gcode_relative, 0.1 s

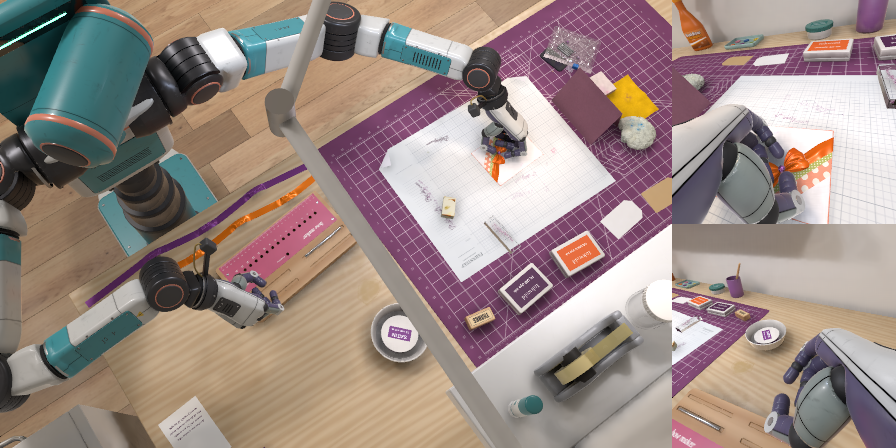R 462 101 151, -17 62 -77, 98 19 -7, 1, tips 17 33 104, 18 62 104, 6 36 87, -9 32 78, -18 32 70. L 462 705 2, 22 -34 -91, -80 -60 3, 4, tips 17 -31 104, 18 -64 105, 6 -36 87, -9 -31 78, -19 -32 70. Camera 782 30 1372, -27 19 -94, 57 82 0

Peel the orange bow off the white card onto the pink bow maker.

T1 G91 G1 X0.0 Y0.0 Z0.0 A0.0 B0.0 C0.0 S0.8
T2 G91 G1 X0.4 Y0.1 Z-0.5 A0.0 B0.0 C0.0 S3.8
